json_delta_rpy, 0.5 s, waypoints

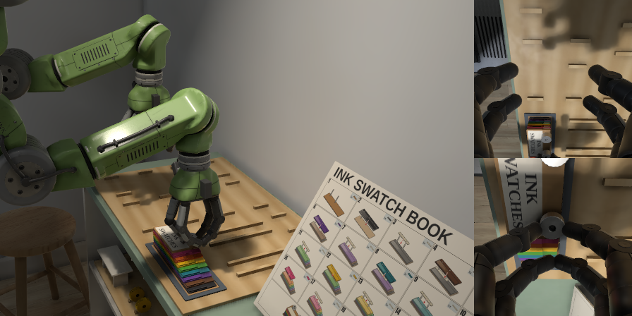R 387 -221 814, 1 -8 -100, 100 6 0, 18, tips 18 -17 146, 18 17 146, -18 7 142, -18 -5 142. L 396 63 903, 0 0 -100, 100 0 0, 69, tips 18 42 147, 18 -42 147, -18 -42 147, -18 42 147. Base. Camera -11 -1059 1368, 46 80 -38, 88 -48 5

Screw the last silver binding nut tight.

{"right": {"position": {"x": -1.6, "y": 1.0, "z": 0.3}, "rotation": {"roll": 0.0, "pitch": 0.1, "yaw": -3.3}, "grip": 0.18, "thumb": {"thumb_x": -0.4, "thumb_y": -3.2, "thumb_z": 0.5}, "index": {"index_x": 0.0, "index_y": 3.1, "index_z": 0.5}, "middle": {"middle_x": 0.0, "middle_y": 3.1, "middle_z": 0.8}, "ring": {"ring_x": 0.0, "ring_y": -3.1, "ring_z": 0.8}}, "left": {"position": {"x": 0.1, "y": 0.1, "z": -0.1}, "thumb": {"thumb_x": 0.0, "thumb_y": 0.2, "thumb_z": 0.0}, "middle": {"middle_x": 0.0, "middle_y": -0.8, "middle_z": 0.0}, "ring": {"ring_x": 0.0, "ring_y": 0.3, "ring_z": 0.0}}, "base": {"forward": 0.1, "left": 0.1, "turn_left": 0.0}}
